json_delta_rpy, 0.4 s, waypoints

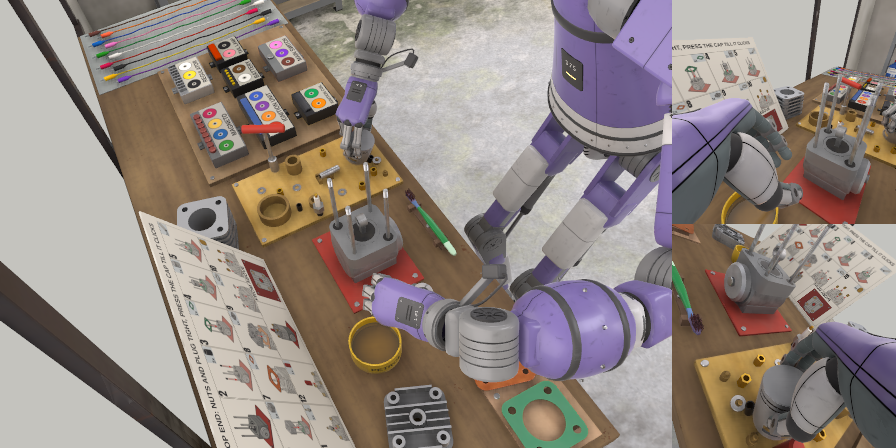R 352 -223 54, 9 6 -99, 79 60 11, 41, tips 13 21 123, 24 77 125, 6 76 125, -10 43 56. L 479 170 154, -29 -55 -78, -78 61 -14, 28, tips 15 -25 125, 21 -69 125, 4 -68 125, -13 -69 122. Base. Camera 678 537 891, -18 -57 -80, -89 43 -11

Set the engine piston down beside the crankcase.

{"right": {"position": {"x": -3.9, "y": 2.0, "z": -2.0}, "rotation": {"roll": 0.6, "pitch": 0.3, "yaw": 2.9}, "grip": 0.27, "thumb": {"thumb_x": 5.7, "thumb_y": 29.9, "thumb_z": -8.8}, "index": {"index_x": -2.0, "index_y": -19.0, "index_z": -4.0}, "middle": {"middle_x": 0.2, "middle_y": -17.6, "middle_z": -5.7}, "ring": {"ring_x": 0.0, "ring_y": -0.4, "ring_z": 0.0}}, "left": {"position": {"x": -0.3, "y": 0.2, "z": 0.0}, "thumb": {"thumb_x": 0.1, "thumb_y": -0.1, "thumb_z": 0.0}, "index": {"index_x": 0.0, "index_y": 0.8, "index_z": 0.0}, "middle": {"middle_x": 0.0, "middle_y": -0.1, "middle_z": 0.0}}, "base": {"forward": -0.1, "left": 0.1, "turn_left": 0.0}}
